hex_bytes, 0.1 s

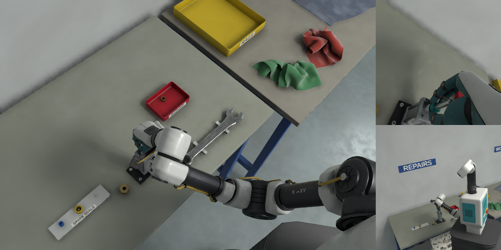R -19 1005 487, 0 100 0, -59 0 80, 11, tips 14 33 125, 24 59 125, 6 59 125, -10 43 56, -22 42 51. Base. Camera 1157, 10 86 50, 99 -11 0

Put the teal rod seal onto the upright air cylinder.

8008027F47FF80282CD797FF7E080480081C8027F881F806800800800800800800800800800
